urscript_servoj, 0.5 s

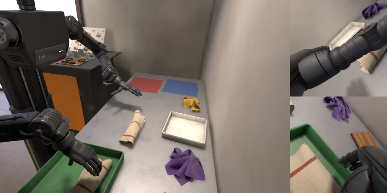R joints 3 44 -8 105 42 -68 7, 470 -330 904, -11 -1 -99, 98 18 -11, 81, tips 12 -11 103, 18 88 105, 3 90 105, -10 91 102, -23 87 86. L joints 8 56 -52 120 -14 -46 73, 437 198 882, 31 -6 -95, -94 16 -31, 81, tips 102 -1 26, 23 -121 81, 4 -129 85, -14 -120 84, -32 -103 72. Torso joints 830. Base. Camera 755 -643 1383, -22 85 -48, 97 26 3
servoj([0.0554, 0.7732, -0.1443, 1.8366, 0.7333, -1.1839, 0.1183]) # right
rq_move(0) # right
set_thumb([0.012, -0.011, 0.103]) # right
set_index([0.018, 0.088, 0.105]) # right
set_middle([0.003, 0.090, 0.105]) # right
set_ring([-0.010, 0.091, 0.102]) # right
set_little([-0.023, 0.087, 0.086]) # right
servoj([0.1460, 0.9837, -0.9141, 2.0898, -0.2455, -0.8005, 1.2659]) # left
rq_move(0) # left
set_thumb([0.102, -0.001, 0.026]) # left
set_index([0.023, -0.121, 0.081]) # left
set_middle([0.004, -0.129, 0.085]) # left
set_ring([-0.014, -0.120, 0.084]) # left
set_little([-0.032, -0.103, 0.072]) # left
set_torso([0.830])
set_base([0.000, 0.000, 0.0000])

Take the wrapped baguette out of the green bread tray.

servoj([0.0432, 0.7290, -0.1323, 1.7013, 0.6356, -1.1201, 0.1918]) # right
set_index([0.018, 0.089, 0.103]) # right
set_little([-0.024, 0.088, 0.086]) # right
set_thumb([0.102, 0.000, 0.027]) # left
set_index([0.023, -0.121, 0.082]) # left
set_middle([0.004, -0.128, 0.086]) # left
